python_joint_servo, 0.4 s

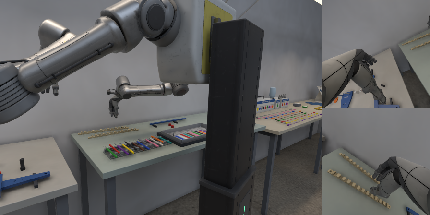R joints 43 27 -62 93 13 -84 84, 676 -95 978, 0 0 -100, 96 -27 0, 28, tips 15 29 135, 25 73 135, 6 73 135, -11 73 131. L joints 13 57 -11 143 41 -95 51, 501 337 1174, 0 0 -100, -100 0 0, 104, tips 9 10 133, 25 -112 135, 6 -113 135, -11 -113 131. Torso joints 921. Base. Camera -341 658 1261, 63 -75 -18, -77 -64 2
right.servo_j([0.754, 0.468, -1.074, 1.624, 0.231, -1.471, 1.461])
right.gripper.move(0.028)
right.move_thumb(0.015, 0.029, 0.135)
right.move_index(0.025, 0.073, 0.135)
right.move_middle(0.006, 0.073, 0.135)
right.move_ring(-0.011, 0.073, 0.131)
left.servo_j([0.221, 1.000, -0.191, 2.502, 0.712, -1.654, 0.884])
left.gripper.move(0.104)
left.move_thumb(0.009, 0.010, 0.133)
left.move_index(0.025, -0.112, 0.135)
left.move_middle(0.006, -0.113, 0.135)
left.move_ring(-0.011, -0.113, 0.131)
torso.move(0.921)
base.move(0.000, 0.000, 0.000)

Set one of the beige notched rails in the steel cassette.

right.servo_j([0.724, 0.442, -1.095, 1.546, 0.193, -1.397, 1.472])
right.move_thumb(0.015, 0.028, 0.134)
right.move_index(0.025, 0.072, 0.135)
